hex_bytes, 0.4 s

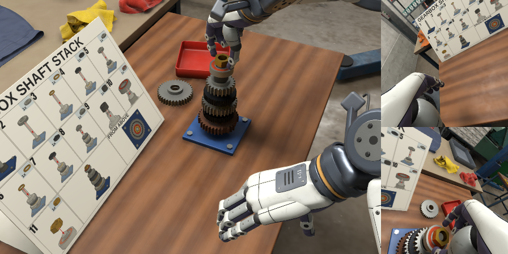R 67 485 729, 0 100 0, -57 -1 82, 26, tips 15 19 124, 15 75 125, 7 44 74, -10 40 66, -22 39 59. L 112 507 335, 0 100 0, 99 0 -16, 96, tips 15 12 123, 21 -106 124, 4 -106 125, -13 -107 122, -28 -104 102. Base. Camera 1435, 0 69 73, 100 0 0

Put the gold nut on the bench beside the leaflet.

8028018058067FD9C7BB3800800800800800800800800800800800800800800800800800800800800800000800800800800800800800800800800800800800800800800800800
